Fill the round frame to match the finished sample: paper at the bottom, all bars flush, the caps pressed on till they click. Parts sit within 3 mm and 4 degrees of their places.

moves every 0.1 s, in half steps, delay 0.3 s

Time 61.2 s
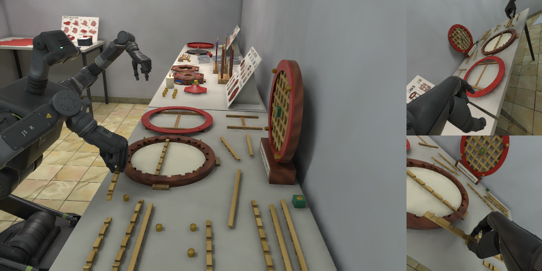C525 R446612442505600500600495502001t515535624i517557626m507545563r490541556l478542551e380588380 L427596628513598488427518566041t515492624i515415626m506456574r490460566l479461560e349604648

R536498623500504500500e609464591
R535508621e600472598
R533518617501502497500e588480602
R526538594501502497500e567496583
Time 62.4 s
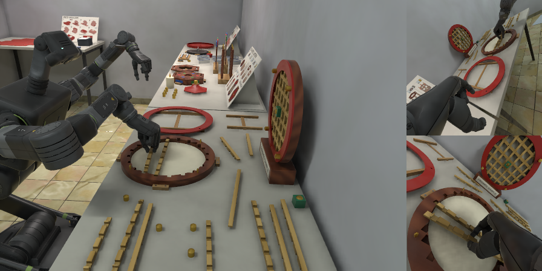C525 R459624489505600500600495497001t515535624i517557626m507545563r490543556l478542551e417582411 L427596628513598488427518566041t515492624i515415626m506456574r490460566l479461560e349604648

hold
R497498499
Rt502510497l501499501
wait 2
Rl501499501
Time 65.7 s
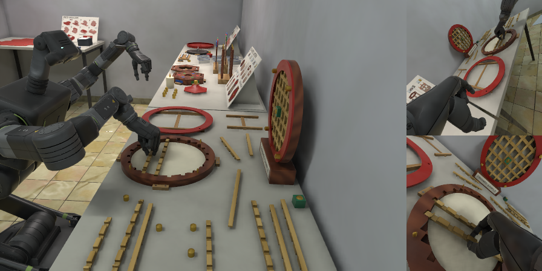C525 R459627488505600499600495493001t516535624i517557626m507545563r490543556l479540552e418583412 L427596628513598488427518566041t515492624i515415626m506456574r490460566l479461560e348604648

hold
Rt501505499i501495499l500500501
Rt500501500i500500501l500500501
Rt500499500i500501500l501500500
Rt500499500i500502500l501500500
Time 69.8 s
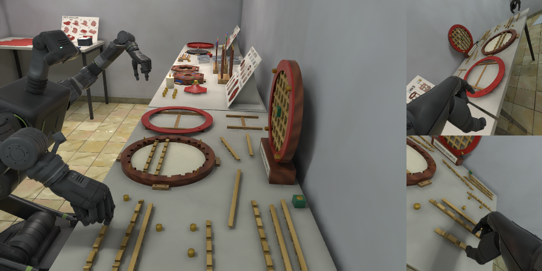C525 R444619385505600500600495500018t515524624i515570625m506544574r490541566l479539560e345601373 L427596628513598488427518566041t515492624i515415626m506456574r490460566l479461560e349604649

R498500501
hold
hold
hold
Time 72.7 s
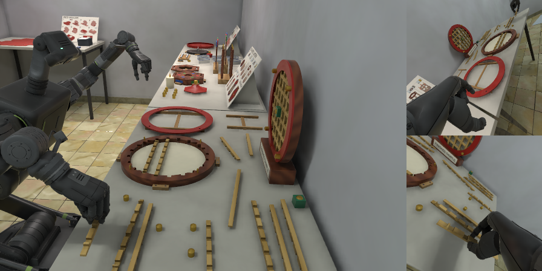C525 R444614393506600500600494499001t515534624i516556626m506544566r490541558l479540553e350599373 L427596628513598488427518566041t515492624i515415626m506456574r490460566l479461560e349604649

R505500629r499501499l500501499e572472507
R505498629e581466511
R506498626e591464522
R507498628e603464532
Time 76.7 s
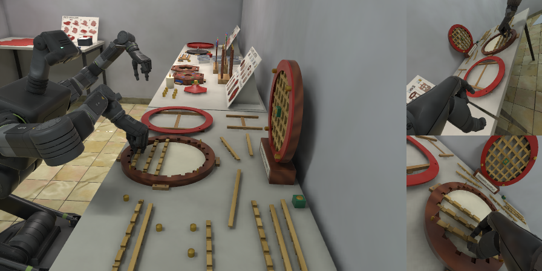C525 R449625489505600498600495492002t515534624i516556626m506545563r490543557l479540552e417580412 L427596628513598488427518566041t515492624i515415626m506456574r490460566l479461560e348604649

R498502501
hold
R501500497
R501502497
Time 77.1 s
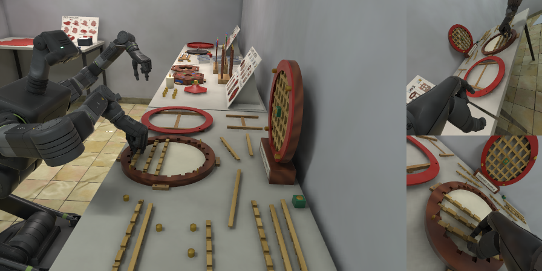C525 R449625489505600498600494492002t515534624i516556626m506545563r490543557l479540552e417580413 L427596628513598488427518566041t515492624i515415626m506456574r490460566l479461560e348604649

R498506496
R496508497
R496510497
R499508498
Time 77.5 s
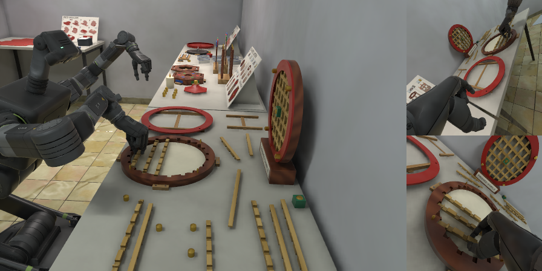C525 R449626489505600498600494492002t515534624i516556626m506545563r490543557l479540552e417581412 L427596628513598488427518566041t515492624i515415626m506456574r490460566l479461560e348604649

hold
hold
hold
Rt501509498i501492497l500499501
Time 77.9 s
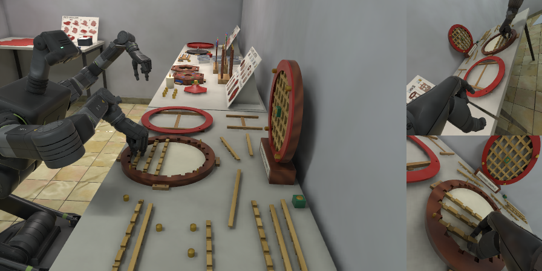C525 R449628489505600498600494493002t515534624i516556626m506545563r490543557l479540552e417582412 L427596628513598488427518566041t515492624i515415626m506456574r490460566l479461560e348604648

Rt500503499i500497499l500500501
Rt500499500i500501500l500501500
Rt500499500i500501500l500501500
Rt500498500i500502500
Rt501497500i500502500
Rt500494500i499507500m500500502r500499501
Rt500487500i499512500r500500503l501499504
Rt500486500m500499507r500498506l500499503
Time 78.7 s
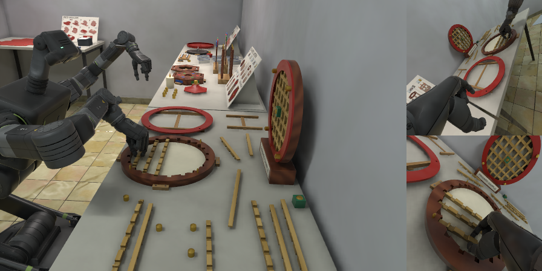C525 R449628489505600498600495492005t515532624i516558626m506545563r490543556l478541552e417582412 L427596628513598488427518566041t515492624i515415626m506456574r490460566l479461560e348604649

Rt501487500i500506500m500497506r500499503
Rm500499507r500500502l500500502
Rt501491500m500500505r500500502
Rr500500503
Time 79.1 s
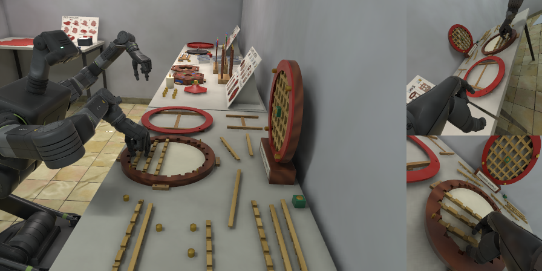C525 R449628489505600498600495492018t515524624i515569626m507544569r490541561l478540555e417582412 L427596628513598488427518566041t515492624i515415626m506456574r490460566l479461560e348604649

Rt500491501i499500499l501500502
Rm500500501r500500502
Rt500491502
Rt500491502r500499501l500500501
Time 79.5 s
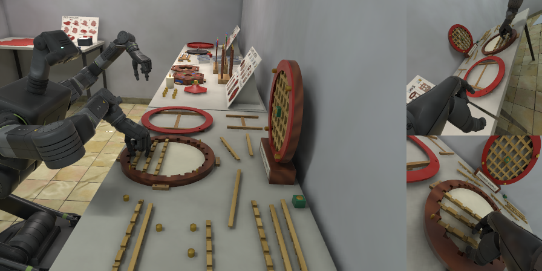C525 R449628489505600498600494492018t515523623i515569625m507543573r490541564l478539558e417582412 L427596628513598488427518566041t515492624i515415626m506456574r490460566l479461560e348604648

R494498501t500490502r500499501
R494492501
R493470499
R495446494e489472496
R498424470e472466474
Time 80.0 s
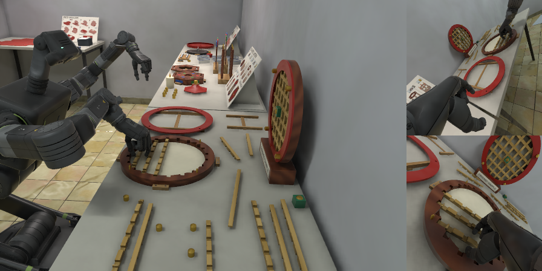C525 R449628489505600498600495492019t515522625i515569625m507543574r490541565l478539559e417581412 L427596628513598488427518566041t515492624i515415626m506456574r490460566l479461560e348604648

R504420440t500501500e455472453
R507442405t500508499
R510472384t500510499
R511494372
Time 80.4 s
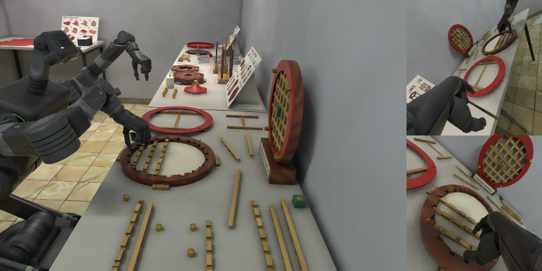C525 R450614482506600498600494492026t515515625i515569625m507543574r490540566l478539559e412576408 L427596628513598488427518566041t515492624i515415626m506456574r490460566l479461560e349604648

R511498372502498499500
R512498374t500502500e407540425
R511498372e407534439
R511498372e410532448
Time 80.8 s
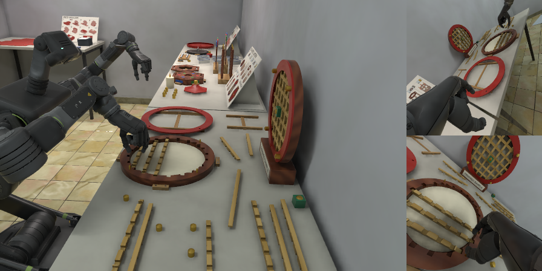C525 R452613462505600498600495493018t515523625i515569625m507543574r490540566l478539559e398582391 L427596628513598488427518566041t515492624i515415626m506456574r490460566l479461560e349604648

R511498372500498500500e414532457
R511500372
R511498372
R511498372
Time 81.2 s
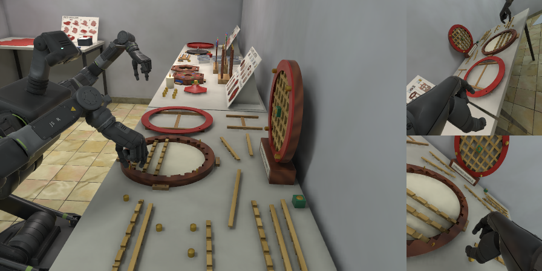C525 R455612438505600499600494494017t515524625i515569625m507543574r490540566l478539559e380589380 L427596628513598488427518566041t515492624i515415626m506456574r490460566l479461560e349604648

R511500372500500500500
R511512377500498500500
R510524388
R507542419
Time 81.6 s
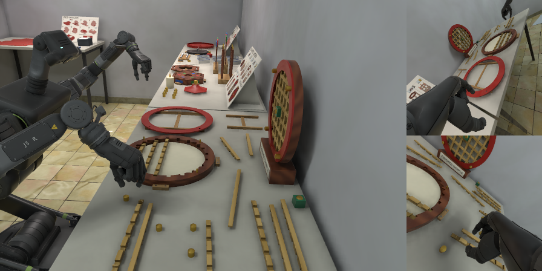C525 R458613413505600499600495494017t515524625i515569625m507543574r490540566l478539559e368594375 L427596628513598488427518566041t515492624i515415626m506456574r490460566l479461560e348604648

R501552453
R498544483
R498524496
R498508501
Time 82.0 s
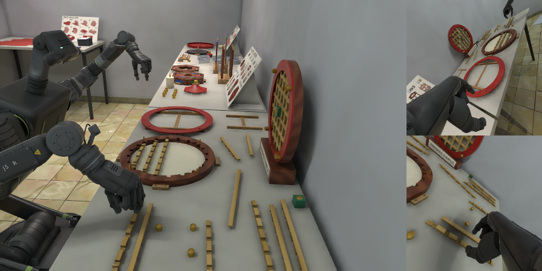C525 R459620397505600499600495495017t515524625i515569625m507543574r490540566l478539559e362597374 L427596628513598488427518566041t515492624i515415626m506456574r490460566l479461560e348604648

R498504501
hold
hold
hold
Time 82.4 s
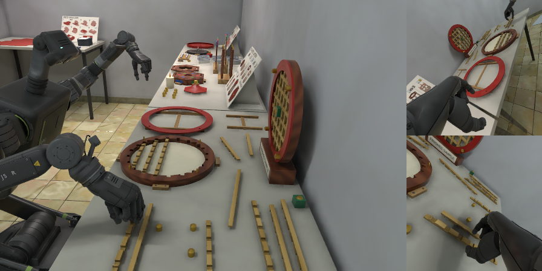C525 R459624396505600499600495495017t515524625i515569625m507543574r490540566l478539559e361598374 L427596628513598488427518566041t515492624i515415626m506456574r490460566l479461560e349604648

R497512504502500499500t500503500i500499501
R497526504t500505500i500497501
R497532504t500505500i501496500
R498524501t500505500i501493500
R498516501t500505500i501494500
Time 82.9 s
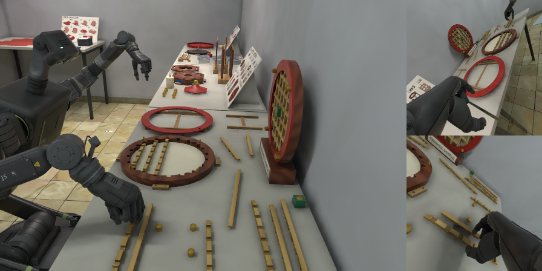C525 R459625396505600500600495495016t515526625i515569626m507543574r490540566l478539559e360598374 L427596628513598488427518566041t515492624i515415626m506456574r490460566l479461560e349604648

R497508499t500505500i500495500
R498502501t499505500i500494500
Rt499505500i500494500
Rt500505500i501494500
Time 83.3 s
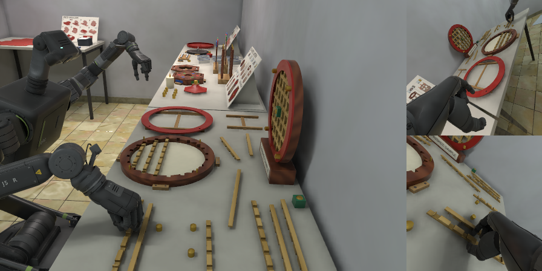C525 R459630397505600500600495495006t515532625i516562626m507543574r490540566l478539559e359599374 L427596628513598488427518566041t515492624i515415626m506456574r490460566l479461560e349604648

Rt501504498i501495498
Rt501508497i501491496m500500498r500500498l501500499
Rt502511496i502489496m500500497r500500497l501500497
Rm500500497
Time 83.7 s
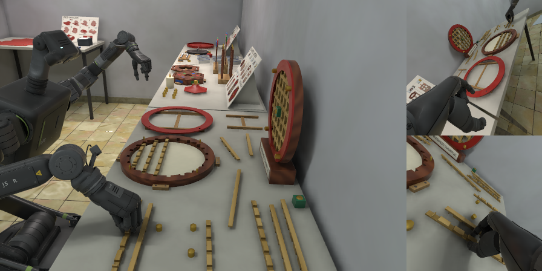C525 R459630397506600500600494495001t515535625i516559627m507543574r490540566l478539559e359599374 L427596628513598488427518566041t515492624i515415626m506456574r490460566l479461560e349604648

R497484499m500500497r500500497
R497458499t501511497m500500497r500500497l501500498
R503426510m500500497l501501498
R511404530m500500497r500500497l500501498e545478505
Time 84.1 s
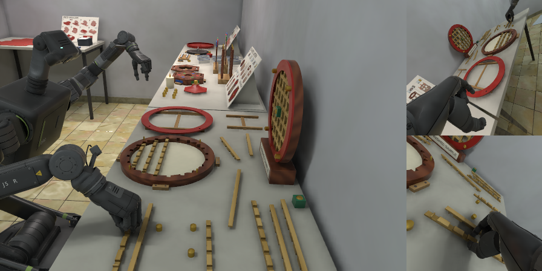C525 R459630397505600500600495495000t515535624i516558626m507543571r490540563l479539557e359599374 L427596628513598488427518566041t515492624i515415626m506456574r490460566l479461560e349604648

R522412563e563470511
R532444593m500500497r500501497l500500498e572466516
R539478617
R544494626m500500497r500501498l500501498
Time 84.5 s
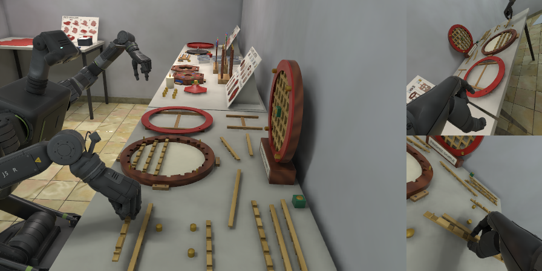C525 R461617400506600500600494495000t515536625i516558626m507544567r490540560l479540554e366595375 L427596628513598488427518566041t515492624i515415626m506456574r490460566l479461560e349604648

R545498627
R543498624502498499500
R543498624m500501499r499501499l500501499e589472550
R543496624
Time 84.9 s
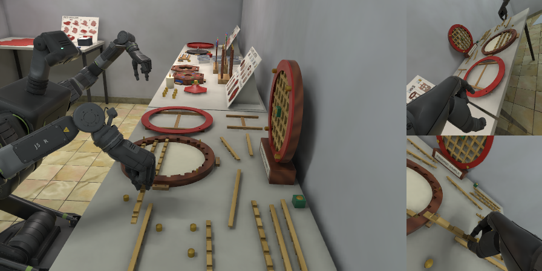C525 R468612422505600500600495495000t515536625i516558626m507544564r490541557l478541552e382590381 L427596628513598488427518566041t515492624i515415626m506456574r490460566l479461560e349604648

R543496624
R543496624
R543498624e583478582
R543498624499498498500e578476591
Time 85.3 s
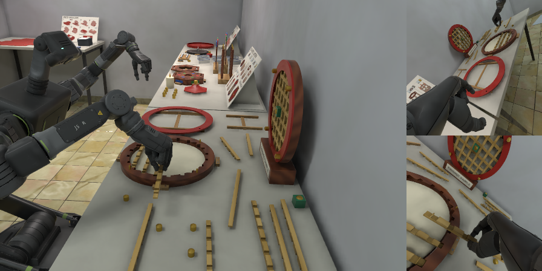C525 R476612446505600500600495496000t515536625i516558626m507545563r490542556l478542551e400585392 L427596628513598488427518566041t515492624i515415626m506456574r490460566l479461560e349604648

R542504622e571480594
R540514618
R534532597502500499500
R521550561
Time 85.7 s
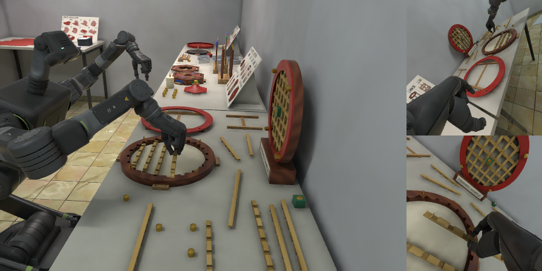C525 R486612474505600500600495497000t515536625i516558626m507545563r490542556l478542551e415581409 L427596628513598488427518566041t515492624i515415626m506456574r490460566l479461560e349604648

R508552525
R501536506
R498516501
Rt502510496r500501500
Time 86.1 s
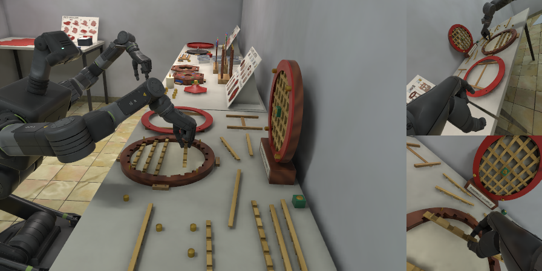C525 R491621488505600500600495497000t515536625i516558626m507545563r490542556l478542551e422584420 L427596628513598488427518566041t515492624i515415626m506456574r490460566l479461560e349604648

hold
hold
hold
hold
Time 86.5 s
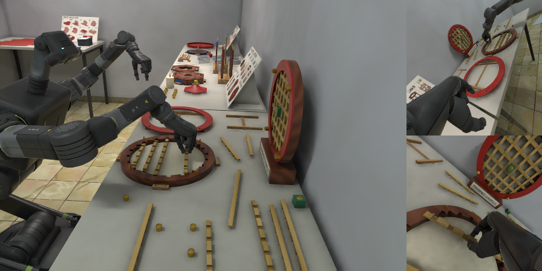C525 R491623488506600500600494497000t515536624i516558626m507545563r490542556l478542551e423585420 L427596628513598488427518566041t515492624i515415626m506456574r490460566l479461560e349604648

hold
Rt502510497l501499501
hold
hold
Rl501499501
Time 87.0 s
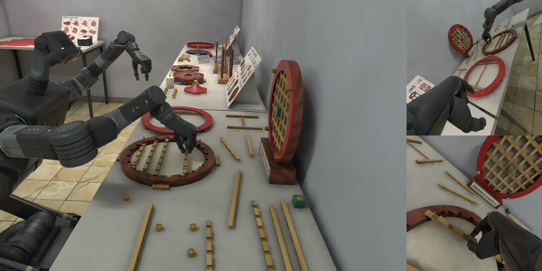C525 R491623488506600500600494497000t516536624i516558626m507545563r490543556l478542551e423585420 L427596628513598488427518566041t515492624i515415626m506456574r490460566l479461560e349604648

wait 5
R496498497497500499500
R495498494494500501500
R493502495493500499500
R496506495496502500500
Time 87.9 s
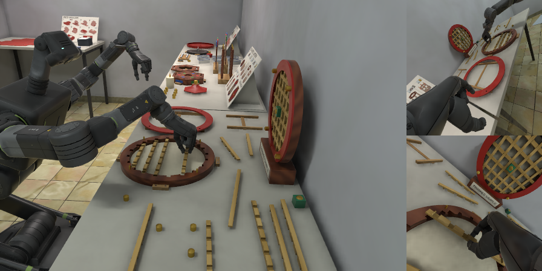C525 R491623488506600499600494497001t516536624i516558626m507545563r490543556l479541552e423585420 L427596628513598488427518566041t515492624i515415626m506456574r490460566l479461560e349604648

R495508498
R495504498
R496502500
hold
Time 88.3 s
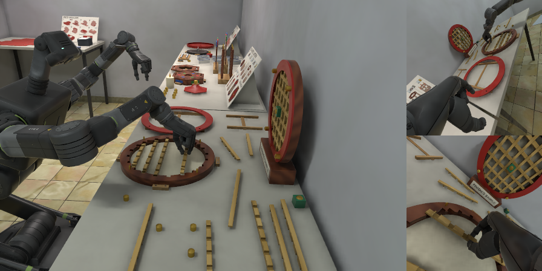C525 R490624487506600497600494496001t516536624i516558626m507545563r490543556l479541552e423585421 L427596628513598488427518566041t515492624i515415626m506456574r490460566l479461560e349604648

R502500499
R503500496
hold
R497500495
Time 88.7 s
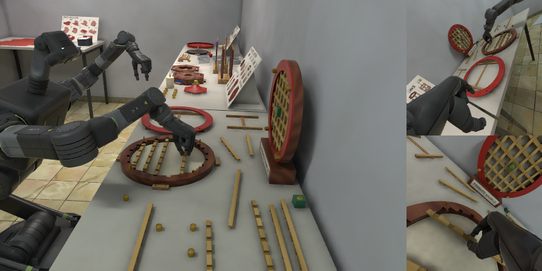C525 R490625488506600497600494496001t516536624i516558626m507545563r490543556l479541552e423585421 L427596628513598488427518566041t515492624i515415626m506456574r490460566l479461560e349604648

R496500495
R495500498
R496502500
R497504499
